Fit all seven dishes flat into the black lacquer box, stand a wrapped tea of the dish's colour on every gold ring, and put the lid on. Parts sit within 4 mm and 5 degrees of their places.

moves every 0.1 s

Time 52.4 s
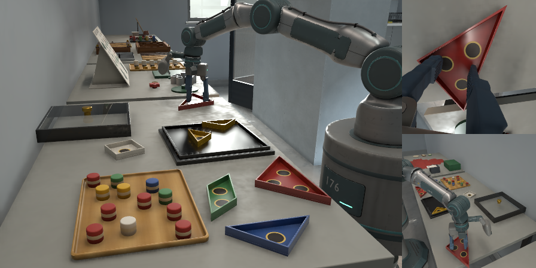C519 R488593622494600501402494520060e555506554

R502499500500500500500
hold
hold
hold
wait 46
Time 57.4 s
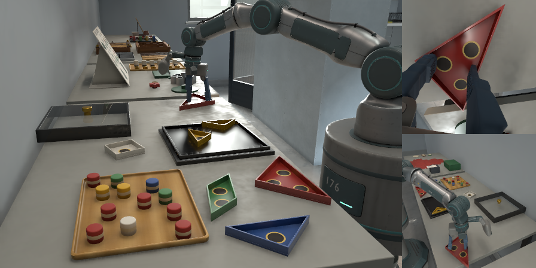C519 R488593622494600501402494520063e555506554

R502492499
R502484498
R502469496501499500500
R502460491501496500500
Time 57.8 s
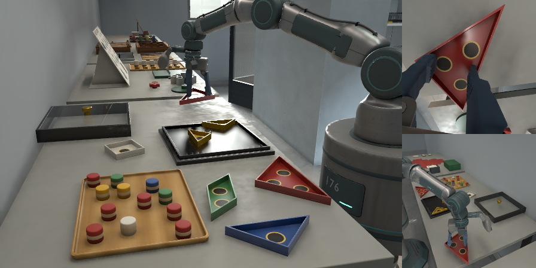C519 R488585621494600501402494519063e556502553

R505464476500490500500
R509478459499483500500
R511489445500477500500
R512495437500474500500
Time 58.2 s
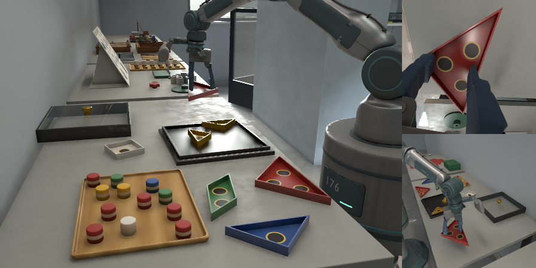C519 R492578603494600500401494491066e560482543

R513497433500473499500
R513498433499472499500
R512498433499472499500
R513498434499472500500
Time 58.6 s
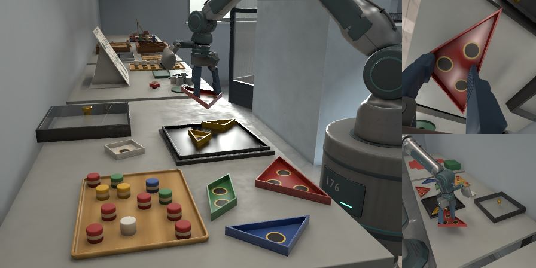C519 R497577575495600498412494452066e565465528

R513498433499472500500
R513498433499472499500
R512499433499472499500
R512499433499472499500
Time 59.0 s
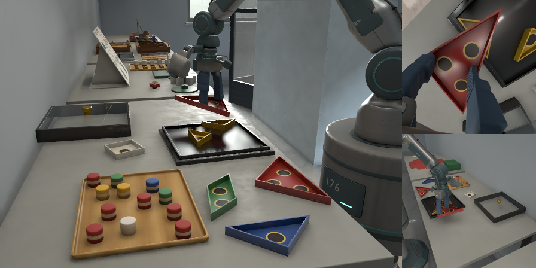C519 R503578546496600496440494420066e570454513

R513498433499472499500
R512498434499472500500
R512498434499472500500
R512498433500472499500
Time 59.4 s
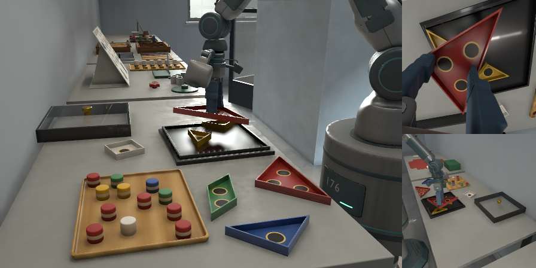C519 R509577518498600495477495403066e574447500

R512498433500472499500
R512499434499473500500
R511499438499475500500
R510499446499478499500
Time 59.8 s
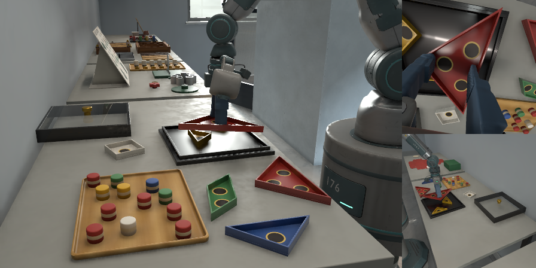C519 R514577492500600495516495401066e579444488

R506502463499485499500
R503507480499492500500
R501510493499497500500
R501510498
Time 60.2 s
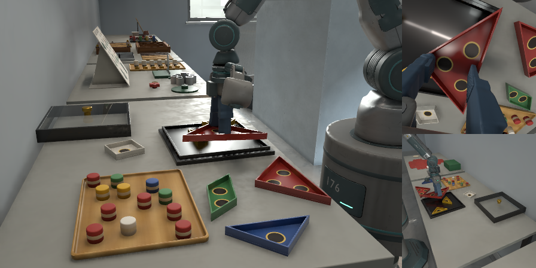C519 R516581484502600495527495404066e577444484

R501506500499500500500
hold
hold
R500498499
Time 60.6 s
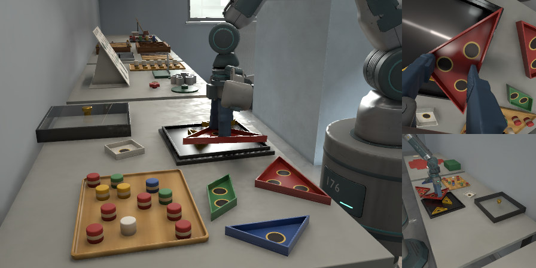C519 R516582484502600494527494404066e576445485

hold
R500500500502500498500
R500502501503501497500
R500504500502501497500
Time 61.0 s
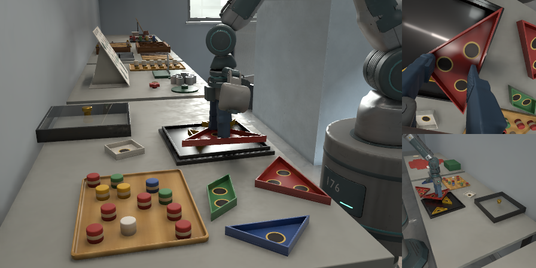C519 R515584484505600497526495404066e574446484

R500506500
R501507500
R501508500
R501508499
